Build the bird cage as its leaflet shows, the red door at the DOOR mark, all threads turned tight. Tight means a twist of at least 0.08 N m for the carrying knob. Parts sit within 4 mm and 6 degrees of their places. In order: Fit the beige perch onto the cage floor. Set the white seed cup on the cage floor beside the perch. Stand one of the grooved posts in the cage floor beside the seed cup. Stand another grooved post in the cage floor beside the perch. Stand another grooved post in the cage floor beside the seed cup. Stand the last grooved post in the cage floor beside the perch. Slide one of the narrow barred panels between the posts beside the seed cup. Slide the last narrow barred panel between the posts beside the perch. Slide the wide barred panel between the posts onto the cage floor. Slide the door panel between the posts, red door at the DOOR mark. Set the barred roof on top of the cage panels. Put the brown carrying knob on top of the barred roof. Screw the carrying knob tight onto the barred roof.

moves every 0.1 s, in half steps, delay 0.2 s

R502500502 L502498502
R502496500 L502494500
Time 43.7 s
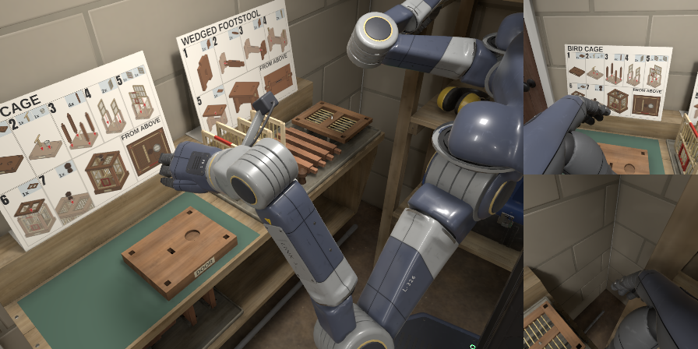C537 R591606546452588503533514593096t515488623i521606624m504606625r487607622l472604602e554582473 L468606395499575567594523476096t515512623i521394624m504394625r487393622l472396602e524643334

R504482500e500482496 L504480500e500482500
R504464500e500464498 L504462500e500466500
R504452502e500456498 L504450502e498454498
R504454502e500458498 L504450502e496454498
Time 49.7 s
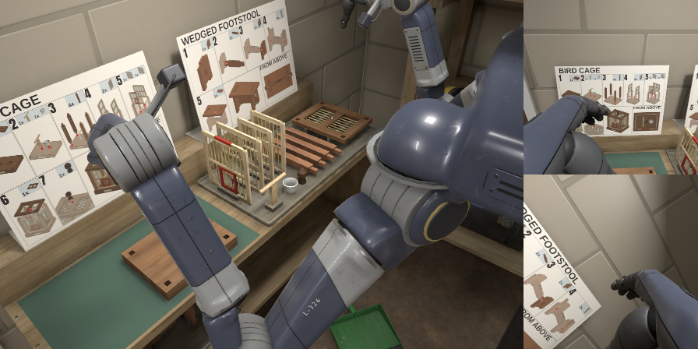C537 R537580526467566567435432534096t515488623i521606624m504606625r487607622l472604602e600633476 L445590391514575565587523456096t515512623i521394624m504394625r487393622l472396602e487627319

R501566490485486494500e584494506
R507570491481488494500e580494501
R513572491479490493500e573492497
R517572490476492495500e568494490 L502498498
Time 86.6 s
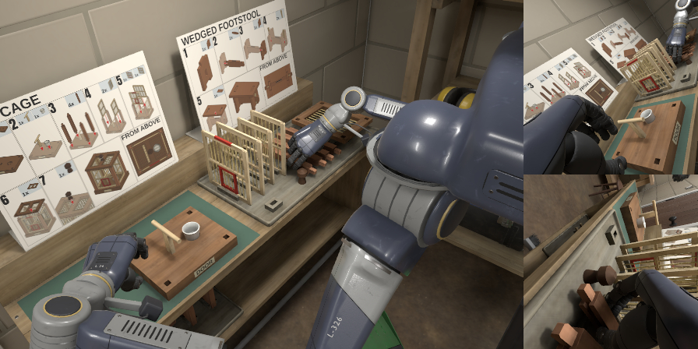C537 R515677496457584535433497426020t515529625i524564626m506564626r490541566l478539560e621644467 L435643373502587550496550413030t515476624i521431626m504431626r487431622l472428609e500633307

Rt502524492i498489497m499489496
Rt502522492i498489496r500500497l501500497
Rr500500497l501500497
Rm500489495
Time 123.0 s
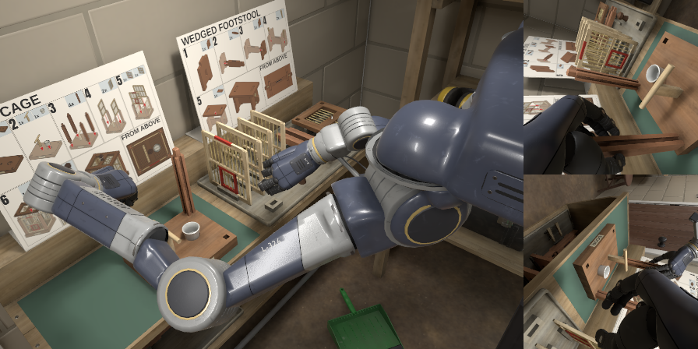C537 R499648440455565562427513433026t515526625i523567626m506567626r490540566l479539560e596648457 L413643414463586536433503426023t515473624i522435626m504435626r487441622l472438609e473612335

R579502596488498484500 L516466486i499496499m500497499r500491500e500490480
R577502598488498484500 L520460484i499500500m500499500
R577502600488498484500 L518464486
R575504600488496486500 L513474489
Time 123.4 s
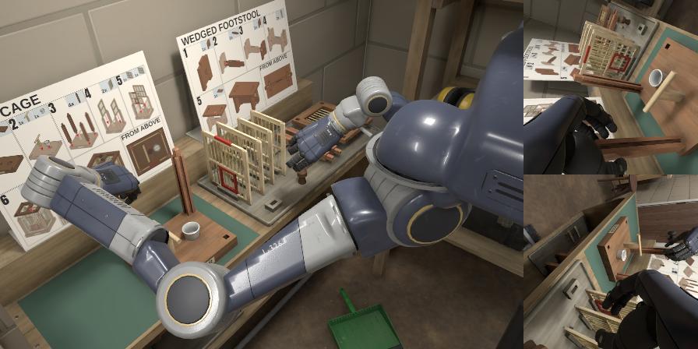C537 R516649461461574554429513430026t515526625i523567626m506567626r490540566l479539560e612650457 L415638411463585536433503426035t515478624i521427625m504428625r487430622l472426610e473611332

R564510602489498487500 L509486495
R552520609491498487500
R529532610491498491500
R509542608493500493500e503470541
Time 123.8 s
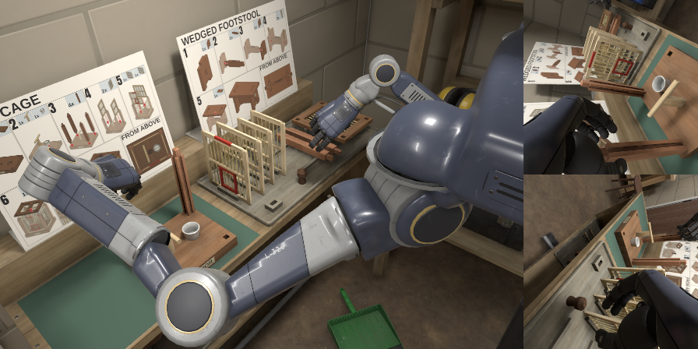C537 R531651483468582547432514428026t515526625i523567626m506567626r490540566l479539560e621648461 L418634410463586536433503426035t515478624i521428625m504428625r487428622l472426610e473610329

R491546594e494472537
R479546578
R479536556
R486524535
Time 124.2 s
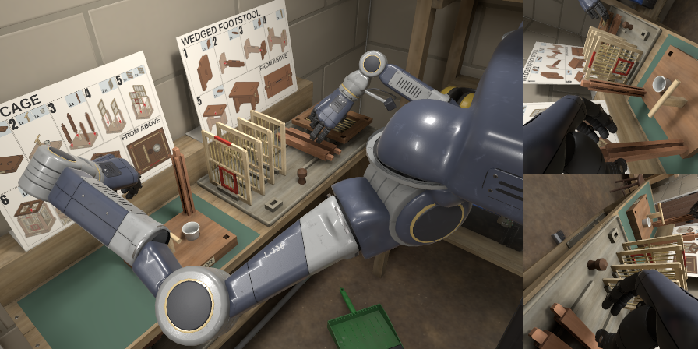C537 R532660505471586542434514427026t515526625i523567626m506567626r490540566l479539560e623642469 L417634410463586536433503426035t515478624i521428625m504428625r487428622l472426610e473610329

R492510515
hold
hold
R502500498
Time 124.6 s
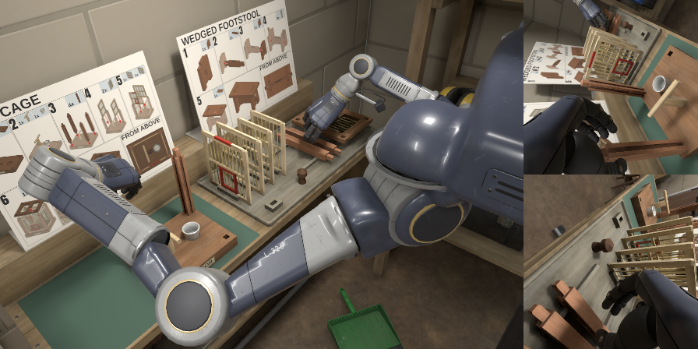C537 R529665512471586543434514427026t515526625i523567626m506567626r490540566l479539560e619640472 L417634410463586536433503426035t515478624i521428625m504428625r487428622l472426610e473610329

hold
hold
hold
L500498498
R500498498
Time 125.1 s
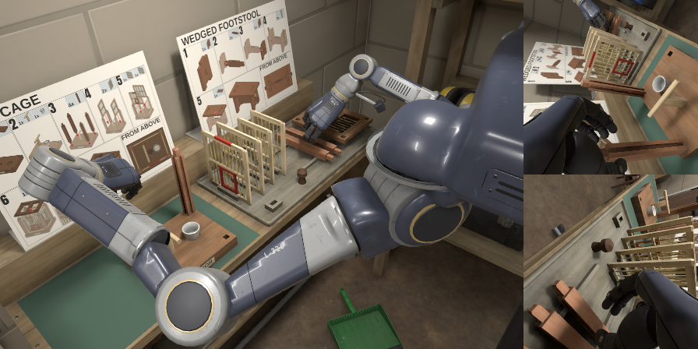C537 R529665512471585543433514427026t515526625i523567626m506567626r490540566l479539560e619640472 L417634410463586536433503426035t515478624i521428625m504428625r487428622l472426610e473610329

hold
hold
hold
R496516504
R489534507
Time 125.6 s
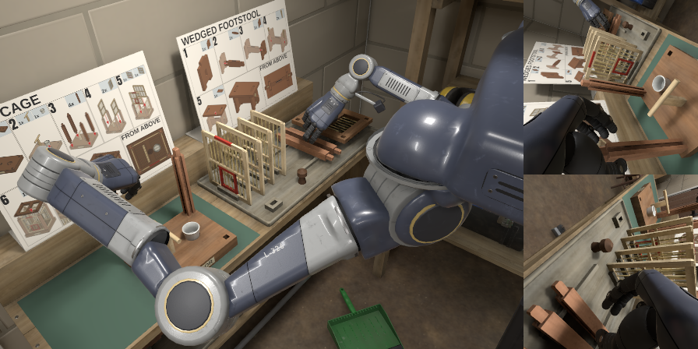C537 R529665512471585543433514427026t515526625i523567626m506567626r490540566l479539560e619640472 L417634410463586536433503426035t515478624i521428625m504428625r487428622l472426610e473610329

R489546507
R489548507500498500500
R494540503
R498526498498500502500
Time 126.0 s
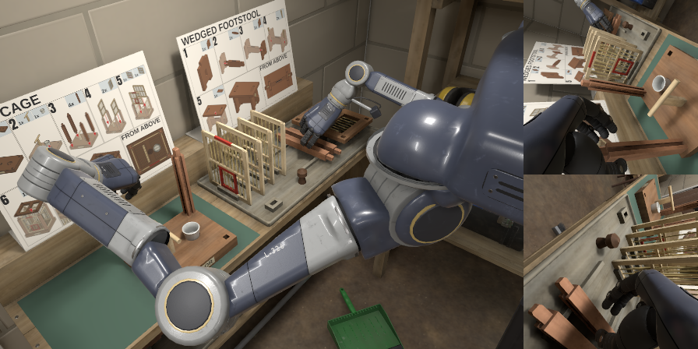C537 R527671513471586543433514427026t515526625i523567626m506567626r490540566l479539560e618641471 L417634410463586536433503426035t515478624i521428625m504428625r487428622l472426610e473610329

hold
R502502498
hold
hold
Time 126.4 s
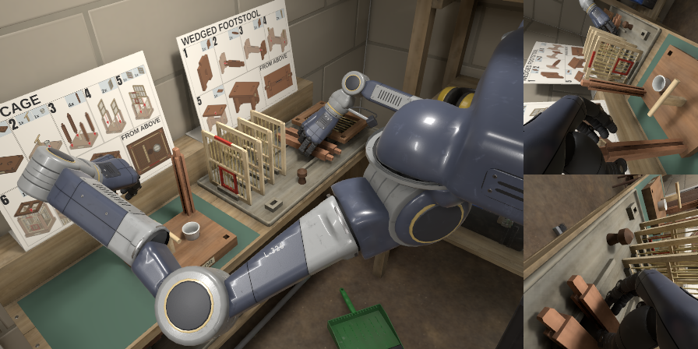C537 R525678513470586542434513426026t515526625i523567626m506567626r490540566l479539560e617642470 L417634410463586536433503426035t515478624i521428625m504428625r487428622l472426610e473610329

Rt500505500i500495500m500495500
Rt500506500i500494500m500494500
Rt500506500i500494500m500494500
Rt500501500i500499500
Rt501510497i500495498m500496498r500500499l500500499
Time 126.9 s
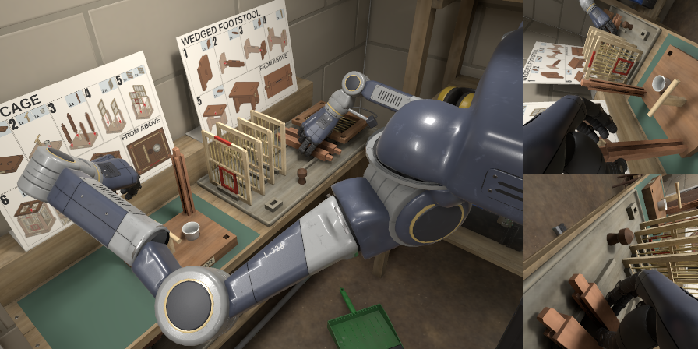C537 R525678513470586542434513426020t515529625i523564626m506564626r490540566l479539560e617642470 L417634410463586536433503426035t515478624i521428625m504428625r487428622l472426610e473610329

Rt502519494i499491497m500493496r500500497l501500497
Rt502525491i498488496m500490495
Rm499489495r500500497l501501497
Ri498488496r500500497l501500497
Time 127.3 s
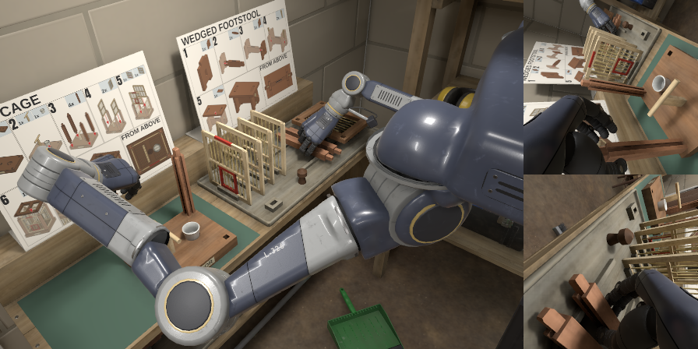C537 R525678513470586542434513426017t515530624i524563626m506562626r490540565l479539559e617642470 L417634410463586536433503426035t515478624i521428625m504428625r487428622l472426610e473610329

Rm499488495l501500498
Rr500500497l500500498
hold
Rr500501497l500500498
hold
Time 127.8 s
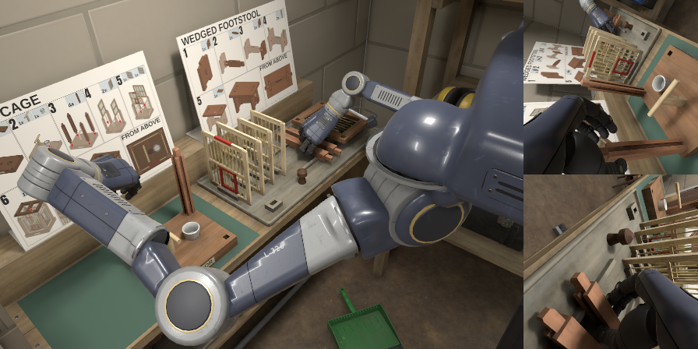C537 R525678513470586542434513426016t515532624i523563626m506562625r490540560l479540554e617642470 L417634410463586536433503426035t515478624i521428625m504428625r487428622l472426610e473610329

R502496498r500501498l500501498
hold
R502498500
Rr500501499l500501499
hold
Rl501499502
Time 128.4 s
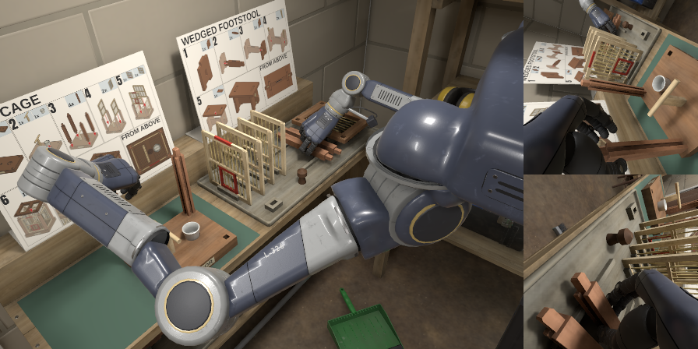C537 R525678513470586542434513426016t515532624i523563626m506562625r490541557l478541552e617642470 L417634410463586536433503426035t515478624i521428625m504428625r487428622l472426610e473610329

Rl501499502
Rl501499502
Rl501498501
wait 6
R504482498 L509482495
R508462497 L515464490
R513440493500500502500 L528440487
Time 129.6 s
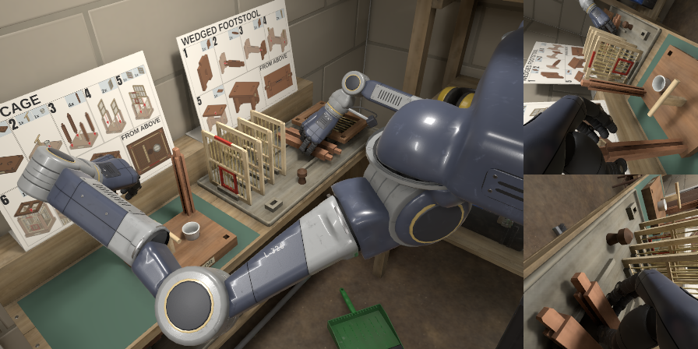C537 R525677513470586542434513426016t515532624i523563626m506562625r490542557l479538554e617642470 L417633409463586536433503426035t515478624i521428625m504428625r487428622l472426610e473610329

R518422488500496504500e514484516 L542424487500502496500e496474481
R529412475499492510500e523490509 L563420495501506490500e496472483
R541412461496486518500e529504493 L584424508504510484500e497482494
R545418445495478528500e533518476 L596436521504514480500e496492504
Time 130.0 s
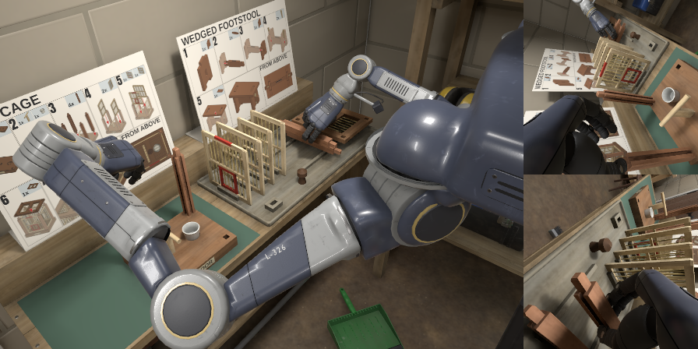C537 R528663511467585541435511425016t515532624i523563626m506562625r490542557l479538554e619640472 L424620407465586537432504426035t515478624i521428625m504428625r487428622l472426610e473607325

R544426431494470534500 L601448530505516476500e494498515
R532432419494468537500 L605456535505516474500e496504518
R514436413493466539500 L603458534507516477500e496506520
R497442407493464541500 L603458534507516477500e495506524
